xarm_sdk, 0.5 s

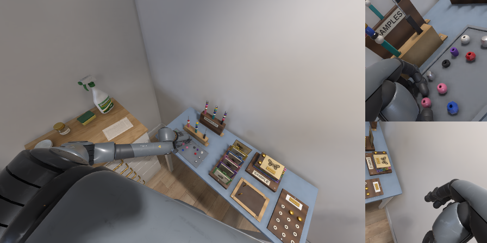R 253 -681 1362, -25 -12 -96, 93 24 -28, 96, tips 17 -13 122, 29 106 123, 6 107 125, -18 107 121. L 481 168 803, 1 1 -100, -84 54 0, 10, tips 18 -28 107, 26 -65 109, 6 -44 75, -13 -41 66. Base. Head 22 53. Camera 118 27 1559, 56 22 -80, 37 -93 0
right.set_servo_cartesian([252.9, -681.3, 1361.6, -164.0, 2.8, 105.0])
right.set_gripper_position(850)
right.move_thumb(16.8, -12.7, 121.9)
right.move_index(29.1, 106.0, 123.5)
right.move_middle(5.6, 107.0, 124.6)
right.move_ring(-18.0, 106.8, 121.1)
left.set_servo_cartesian([481.3, 168.0, 802.9, -179.9, 0.7, -122.3])
left.set_gripper_position(90)
left.move_thumb(17.6, -27.6, 107.4)
left.move_index(25.6, -64.9, 108.6)
left.move_middle(5.6, -43.6, 74.8)
left.move_ring(-13.1, -40.5, 66.5)
base.move(0.0, 0.0, 0.0)
head.move(21.8, 52.9)

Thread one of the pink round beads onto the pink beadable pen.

right.set_servo_cartesian([253.3, -681.3, 1361.5, -163.9, 2.8, 105.1])
right.move_index(29.1, 105.9, 123.5)
left.set_servo_cartesian([481.0, 168.1, 801.6, -180.1, 0.7, -122.3])
left.set_gripper_position(12)
left.move_thumb(17.6, -31.6, 107.4)
left.move_index(25.3, -56.3, 108.6)
left.move_middle(5.6, -43.6, 74.9)
left.move_ring(-13.2, -40.5, 65.9)
base.move(0.1, 0.0, 0.0)
